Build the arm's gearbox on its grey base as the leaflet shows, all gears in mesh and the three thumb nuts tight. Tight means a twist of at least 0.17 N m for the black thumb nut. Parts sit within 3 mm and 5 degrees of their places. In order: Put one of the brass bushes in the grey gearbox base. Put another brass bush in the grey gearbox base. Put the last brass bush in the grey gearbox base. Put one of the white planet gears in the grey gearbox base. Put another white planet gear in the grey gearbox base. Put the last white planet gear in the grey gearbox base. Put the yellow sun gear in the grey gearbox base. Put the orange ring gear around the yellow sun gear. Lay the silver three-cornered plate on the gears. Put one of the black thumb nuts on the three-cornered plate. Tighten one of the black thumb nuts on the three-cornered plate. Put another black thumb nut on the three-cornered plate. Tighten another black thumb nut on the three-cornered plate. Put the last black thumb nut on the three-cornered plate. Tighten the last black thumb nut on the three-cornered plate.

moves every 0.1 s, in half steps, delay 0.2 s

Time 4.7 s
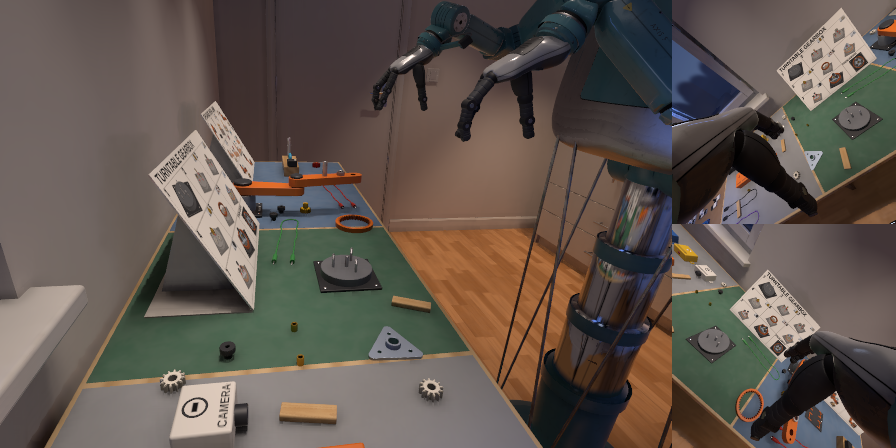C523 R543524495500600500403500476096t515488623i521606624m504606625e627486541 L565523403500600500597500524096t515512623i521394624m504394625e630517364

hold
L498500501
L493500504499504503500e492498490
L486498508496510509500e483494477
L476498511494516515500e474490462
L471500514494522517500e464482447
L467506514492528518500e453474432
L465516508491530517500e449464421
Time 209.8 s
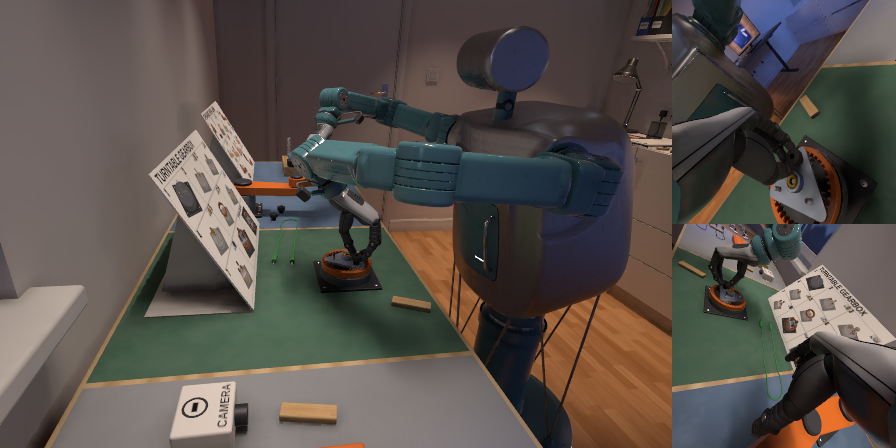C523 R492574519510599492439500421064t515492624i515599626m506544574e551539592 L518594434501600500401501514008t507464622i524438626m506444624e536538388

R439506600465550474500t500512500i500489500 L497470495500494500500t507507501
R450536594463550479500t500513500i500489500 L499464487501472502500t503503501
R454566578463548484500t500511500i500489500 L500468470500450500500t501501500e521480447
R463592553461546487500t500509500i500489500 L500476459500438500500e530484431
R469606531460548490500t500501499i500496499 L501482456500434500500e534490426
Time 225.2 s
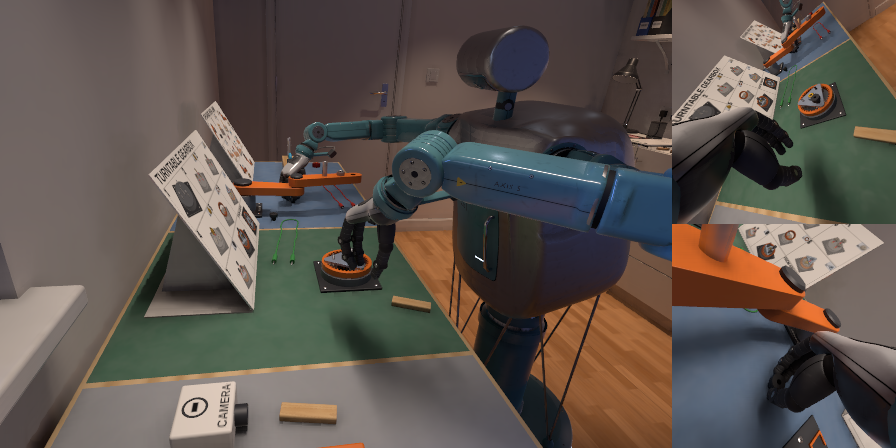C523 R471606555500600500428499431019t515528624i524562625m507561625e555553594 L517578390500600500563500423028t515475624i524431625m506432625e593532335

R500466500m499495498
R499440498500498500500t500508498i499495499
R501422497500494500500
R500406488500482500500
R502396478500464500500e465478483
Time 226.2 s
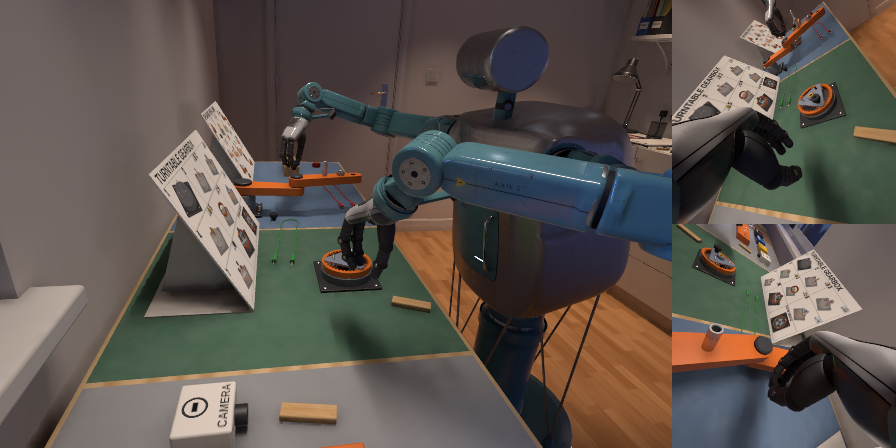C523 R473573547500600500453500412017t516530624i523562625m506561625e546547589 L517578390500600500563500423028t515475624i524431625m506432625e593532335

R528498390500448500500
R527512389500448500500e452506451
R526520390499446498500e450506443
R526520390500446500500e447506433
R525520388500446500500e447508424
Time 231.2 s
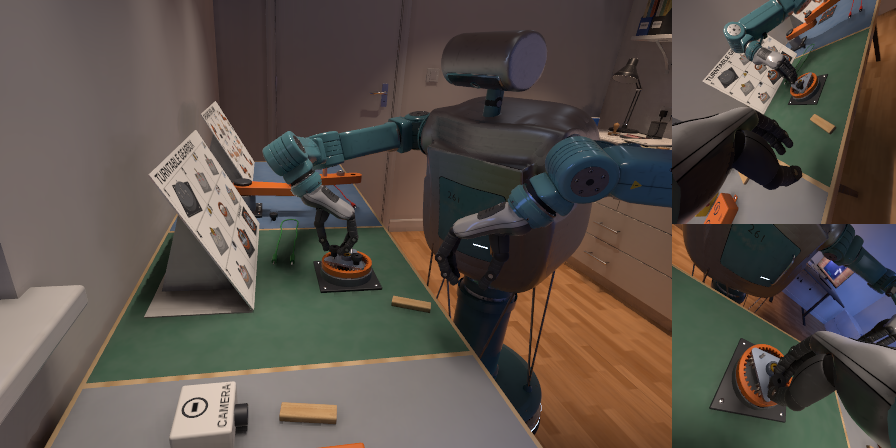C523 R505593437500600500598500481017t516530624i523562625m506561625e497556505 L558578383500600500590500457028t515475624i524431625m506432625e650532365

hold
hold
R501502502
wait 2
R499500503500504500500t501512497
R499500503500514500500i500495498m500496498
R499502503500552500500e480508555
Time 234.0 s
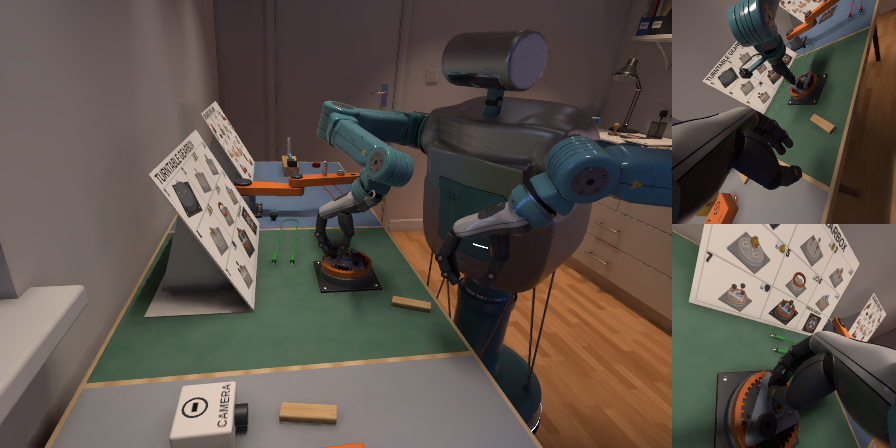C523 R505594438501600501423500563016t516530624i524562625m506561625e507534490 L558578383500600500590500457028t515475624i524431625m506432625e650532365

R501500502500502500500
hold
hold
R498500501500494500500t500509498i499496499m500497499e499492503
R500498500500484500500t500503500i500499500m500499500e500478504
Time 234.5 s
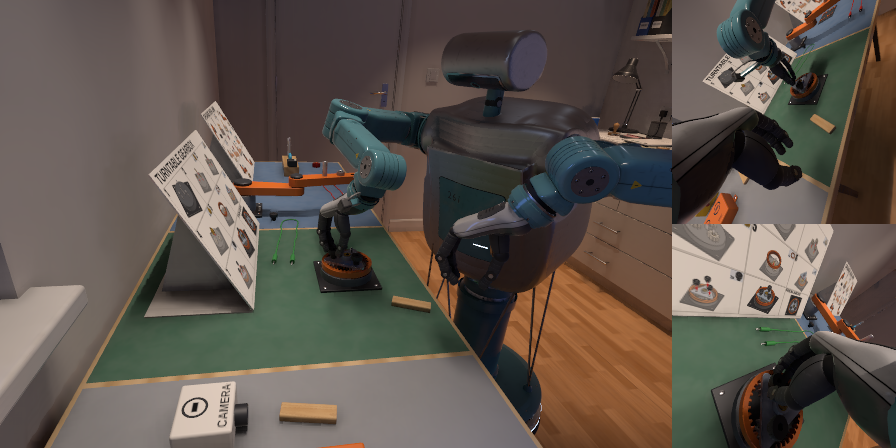C523 R505594437500600500438500578016t516530624i524562625m506561625e509535487 L558578383500600500590500457028t515475624i524431625m506432625e650532365

R500498500500448500500t500499500i500501500m500501500e497446520
R498498501500410500500t500499500i500501500m500501500e484438541
R499496503500390500500t500498500i500502500m500502500
R501498502500388500500t500498500i500503500m500503500
R500498500499388498500
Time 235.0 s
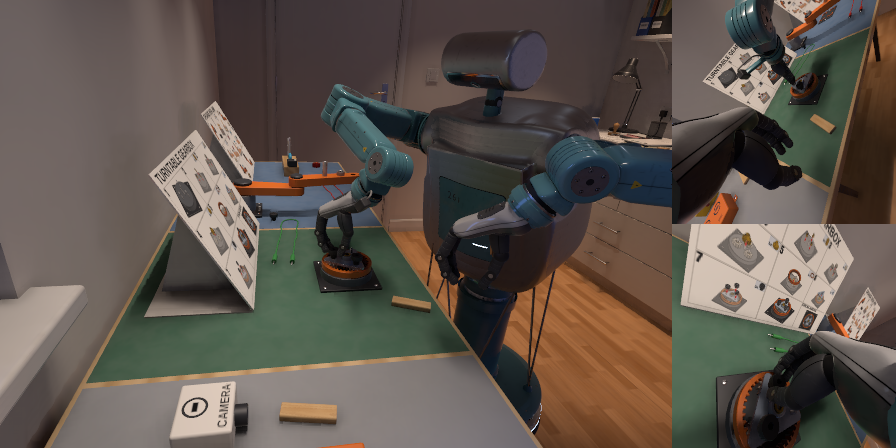C523 R505594437500600500414500552019t516528625i524563625m506562625e508526491 L558578383500600500590500457028t515475624i524431625m506432625e650532365

R500498500499386498500i500501500
R500498500500386500500t499500500m500503500e459498599
R500500500500388500500i500501500
R500500500499390498500e473512591
R498500501499392498500
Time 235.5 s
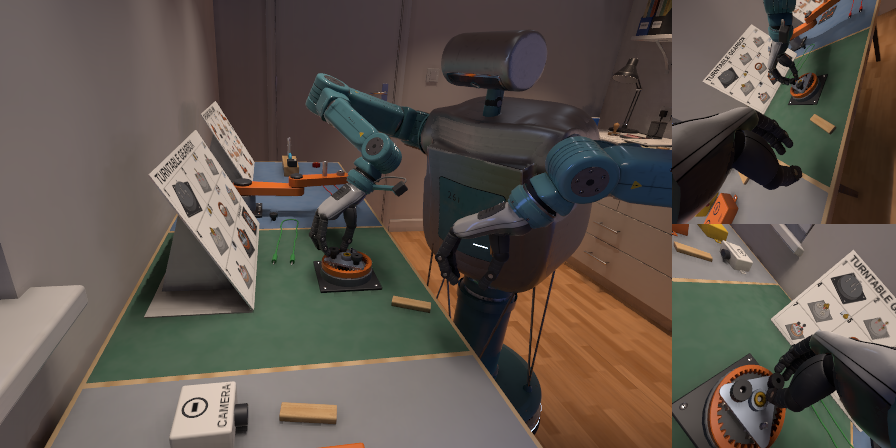C523 R505593438500600500412500453024t516526625i524566625m506565625e497522512 L558578383500600500590500457028t515475624i524431625m506432625e650532365

R498500501499404498500
R497500499499418498500e493510533
R496500497499428498500
R496498497500428500500
R497500499500428500500e492538498
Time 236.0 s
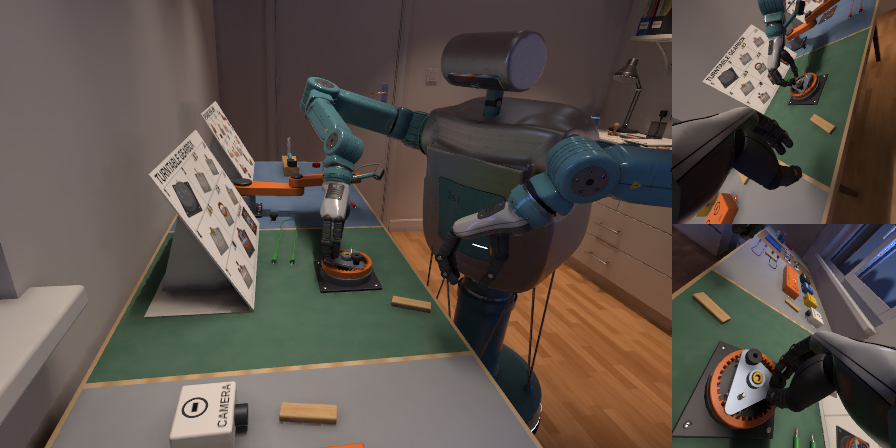C523 R505593438500600501483501402026t515526625i524567625m506567625e492525530 L558578383500600500590500457028t515475624i524431625m506432625e650532365

R500500500500426500500
R502500499500416500500
R500502500500404500500
R499502498500396500500e509544426
R502500499500390500500
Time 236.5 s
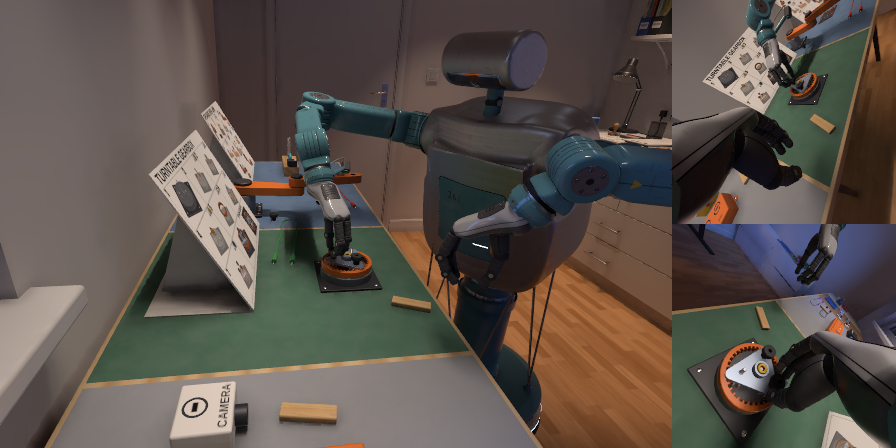C523 R505593438500600501548501412026t515526625i524567625m506567625e490536528 L558578383500600500590500457028t515475624i524431625m506432625e650532365

R502500499500386500500
R500502500500386500500e547506382
R500504500501386502500
R500502500502386503500
R500502500502410503500
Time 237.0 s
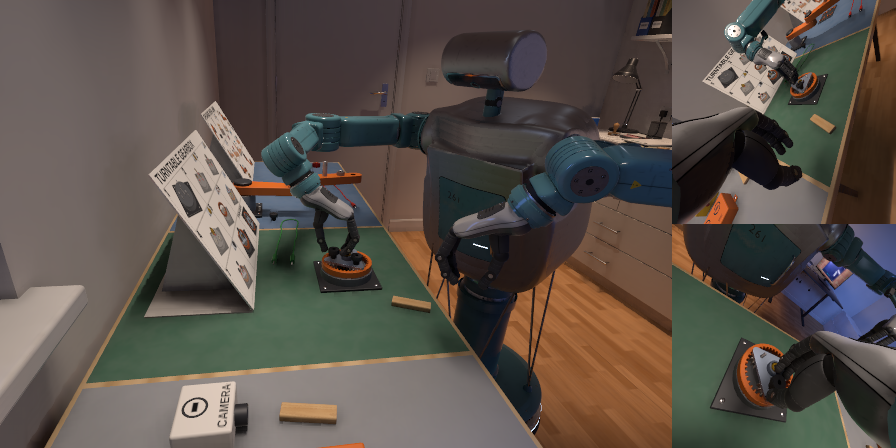C523 R505594438501600499600499491026t515526625i524567625m506567625e497544504 L558578383500600500590500457028t515475624i524431625m506432625e650532365

R500500500502454503500
hold
R498500501502498503500
hold
hold
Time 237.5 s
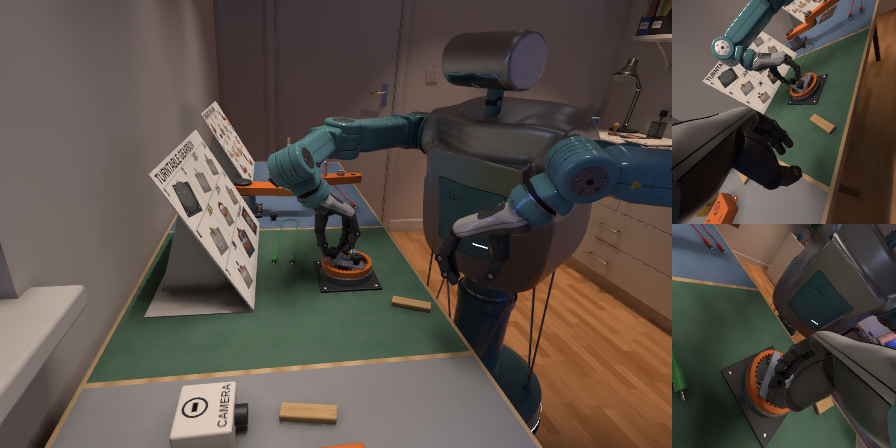C523 R505594438501600500586499550026t515526625i524567625m506567625e508544487 L558578383500600500590500457028t515475624i524431625m506432625e650532365

R500500500500504500500t500504500i500498501m500497500
R499500498500508500500t500507500i500496501m500495500
R499500498500512500500t500502500i500495500m500495500
R500500500500524500500i500494500m500495500e482494521
R501502502500562500500t500506498i500498499m500499499
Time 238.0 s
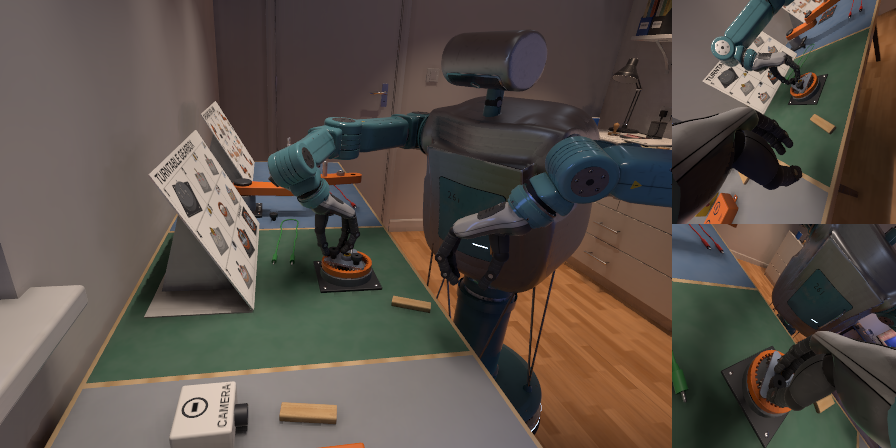C523 R505594438500600500588500548022t515528625i524565626m506565625e508544487 L558578383500600500590500457028t515475624i524431625m506432625e650532365

R498502501501600502500t501512497i499497499m500498499
R498500501500620500500t502516496i499495498m500496498e435498621
R501498502497624499500m500495497
R501498502497624499500i499493498m500493497e458480626
R501500502497622499500
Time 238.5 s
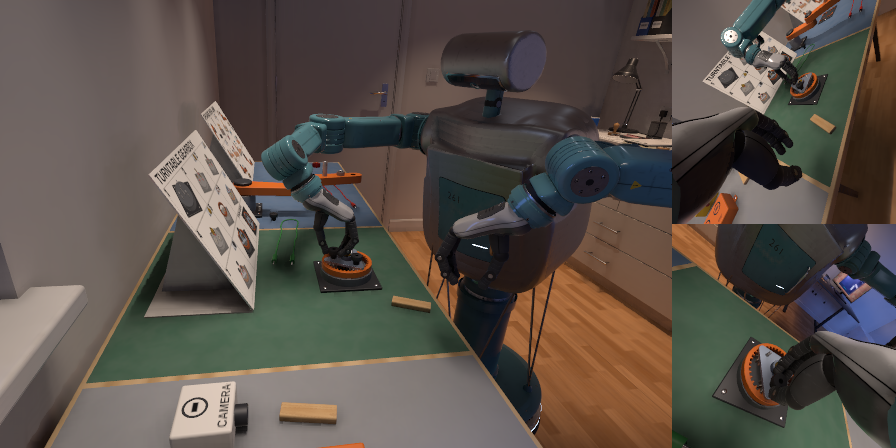C523 R505594437499600501599501487016t514531624i524562625m506563625e496544505 L558578383500600500590500457028t515475624i524431625m506432625e650532365

R500498500497606499500e489452579
R500498500496590497500e501434552
R500498500497582499500
R500498500499576498500
R501498502499570498500e516440500
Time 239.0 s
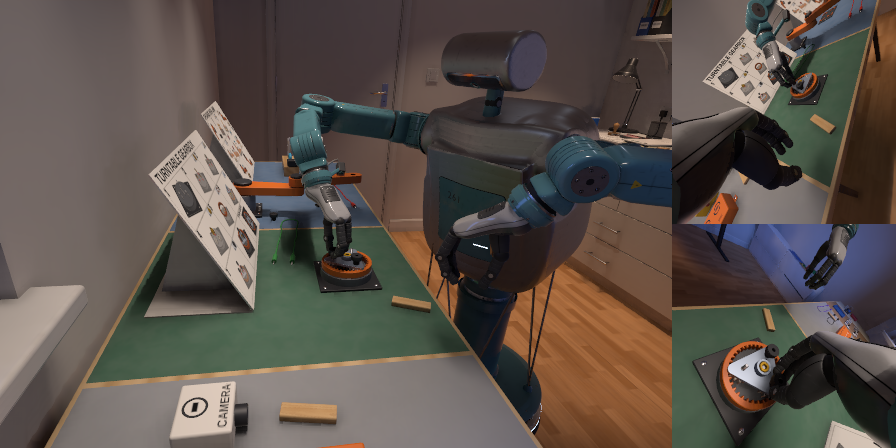C523 R505594438499600501542501409016t514531624i524562625m507563625e491533528 L558578383500600500590500457028t515475624i524431625m506432625e650532365

R501500502500566500500e510472492
R501500502500570500500e497512495
R500500500500584500500t504512496e490542483
R498500501500598500500
R498500501500610500500
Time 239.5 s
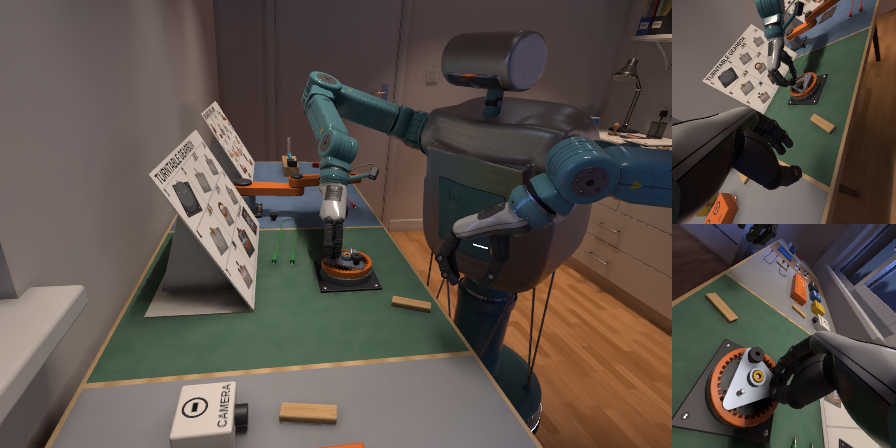C523 R505594438500600501480501402016t514532624i524562626m507563625e493523529 L558578383500600500590500457028t515475624i524431625m506432625e650532365

R500500500501620502500e524494407
R500500500501624502500
R500500500501624502500e544498393
R498500501501624502500e551498398
R498498501501624502500t500513496i498492497m499495498
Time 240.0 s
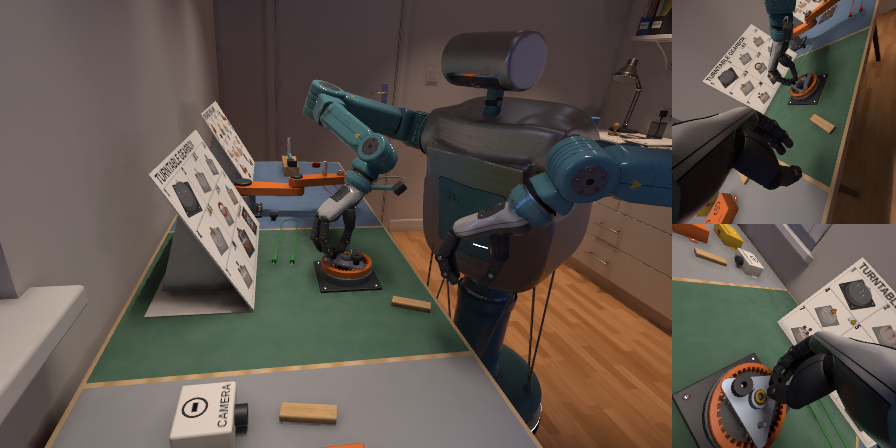C523 R505594438501600500407501463016t517531624i524562626m507562625e496526510 L558578383500600500590500457028t515475624i524431625m506432625e650532365

R498498501501624502500
R500498500500620500500
R501498502501582502500e523540462
R501498502501534502500
hold
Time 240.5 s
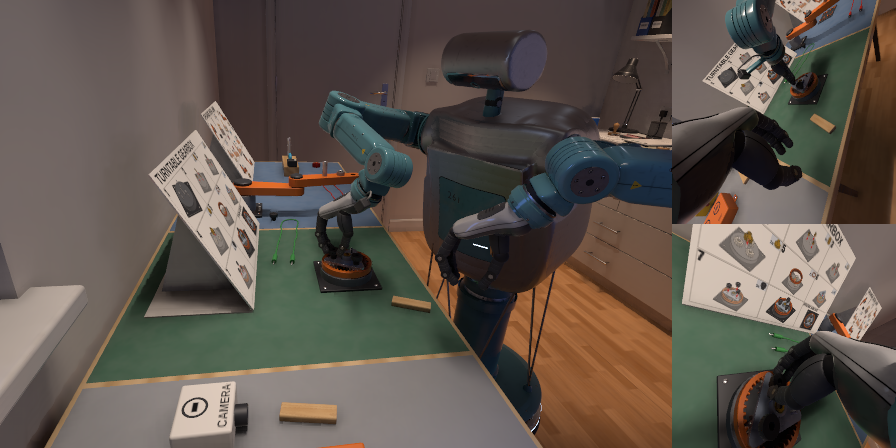C523 R505594437501600500432501574016t516531624i524561625m506561625e509534487 L558578383500600500590500457028t515475624i524431625m506432625e650532365

hold
R499498503500494500500t500509498i499496499m500498499
R499498503500484500500t500501500i500499500m500499500e498478508
R499498503500448500500t500499500i500501500m500501500e496444521
R498496501500408500500t500499500i500501500m500502500
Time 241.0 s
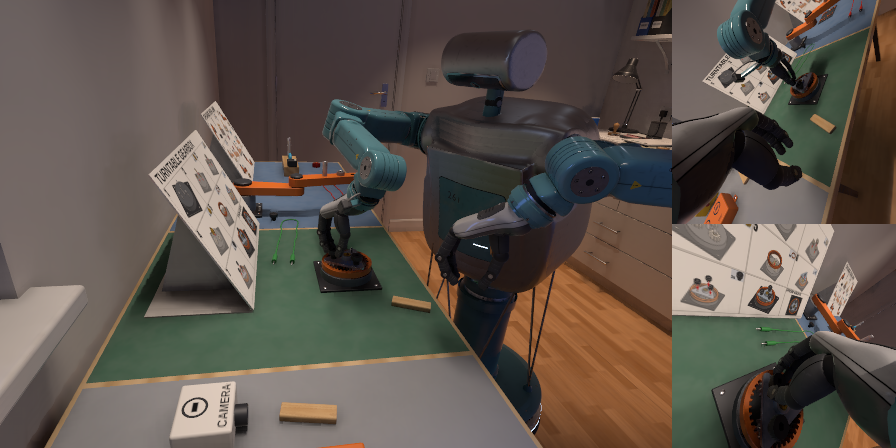C523 R505594437500600500437500578016t516530624i524562625m506561625e509535487 L558578383500600500590500457028t515475624i524431625m506432625e650532365

R499496503500388500500t499498500i500502500m500503500e468452561
R501498502499386498500t499498500i500503500m500503500
R500498500499386498500
R500498500500386500500
R500498500500386500500i500501500m500501500
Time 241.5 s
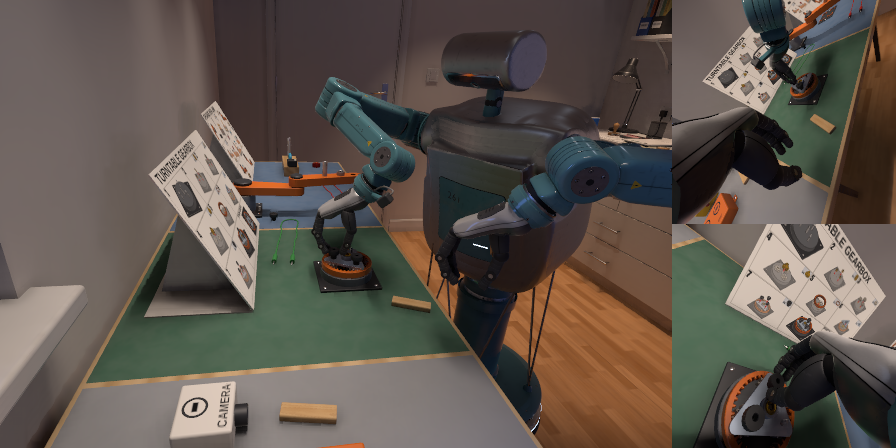C523 R505594438500600500401500514022t516527625i524564625m506564625e504523498 L558578383500600500590500457028t515475624i524431625m506432625e650532365

R500500500499386498500t499500500m501502501e464506600
R500500500499386498500i500501500
R500498500499390498500
R500500500499404498500e488510557
R497500499497418499500
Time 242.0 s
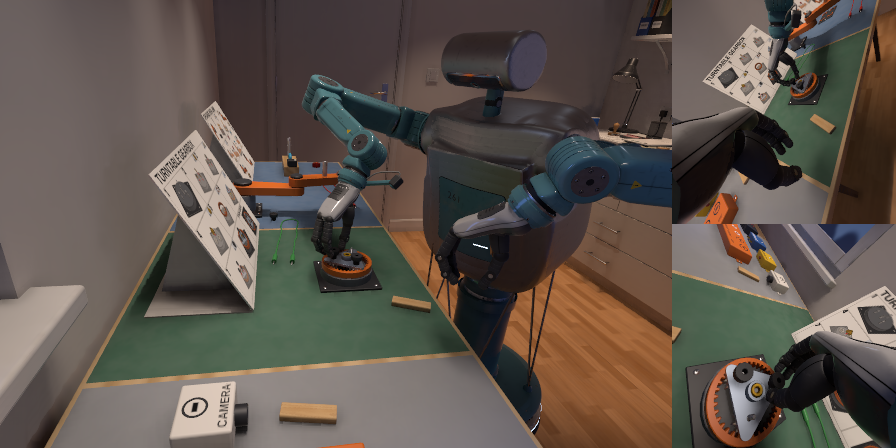C523 R505594438500600501445501416025t515526625i524567625m506567626e493525526 L558578383500600500590500457028t515475624i524431625m506432625e650532365

R497498499497426499500
R497500499499426498500
R499500498500426500500e492538498
R500500500500426500500
R502500499500418500500
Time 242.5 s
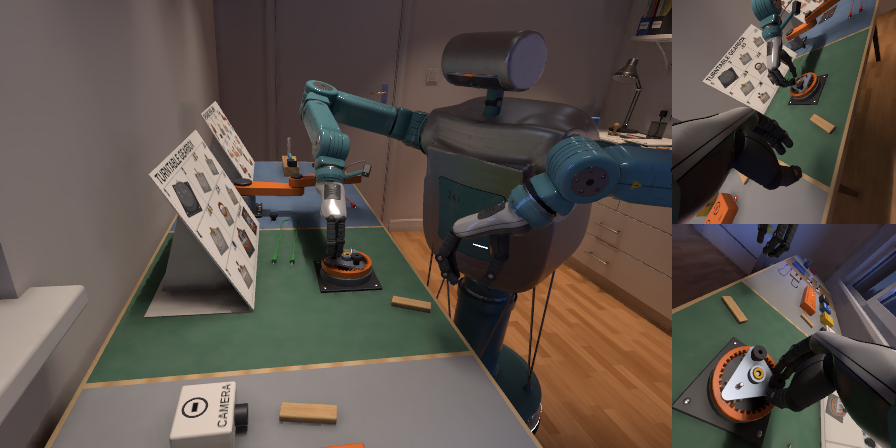C523 R505594438500600501515501401026t515526625i524567625m507567626e491531530 L558578383500600500590500457028t515475624i524431625m506432625e650532365

R500500500499406498500e501552452
R500500500499396498500
R502500499500388500500
R502502499501386502500e535518389
R500502500501386502500
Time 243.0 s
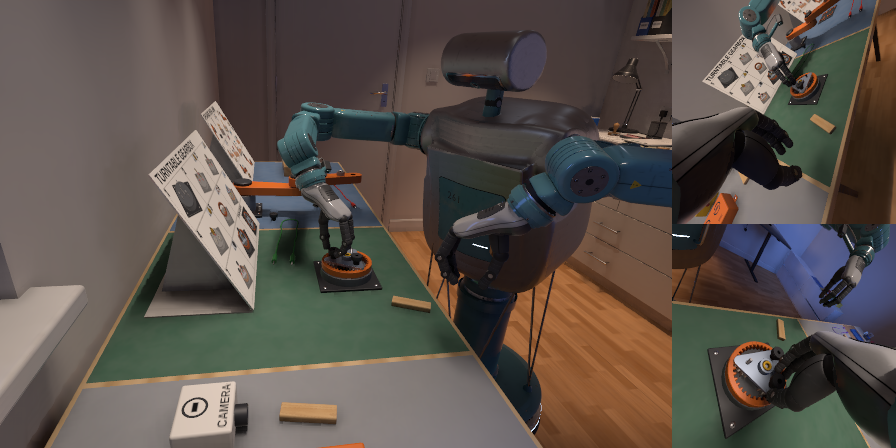C523 R505593438500600500582500443026t515526625i524567625m507567626e492543516 L558578383500600500590500457028t515475624i524431625m506432625e650532365

R500502500501386502500
R500504500501386502500e569496386
R502502499501410502500
R500500500502454503500
hold
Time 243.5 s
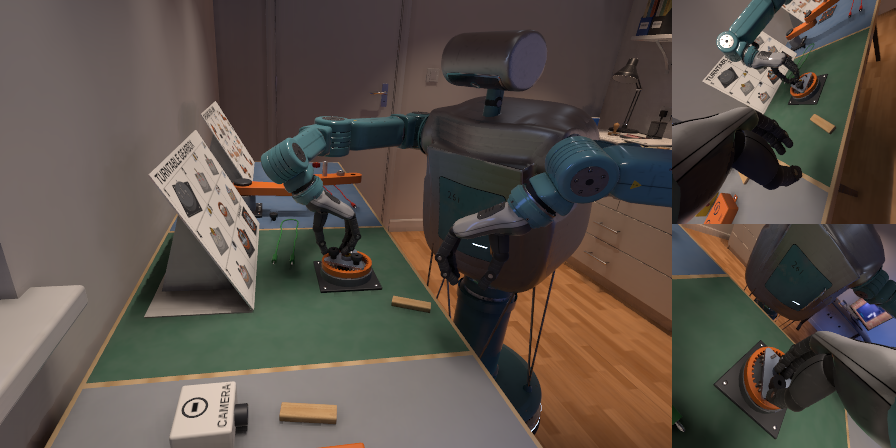C523 R505594438502600499595499532026t515526625i524567625m507567626e504544492 L558578383500600500590500457028t515475624i524431625m506432625e650532365

R497500499502498503500t499501499
hold
hold
R498500501499502503500t500503500i500497500m500496500
R500500500498506501500t500504500i500495500m500494499
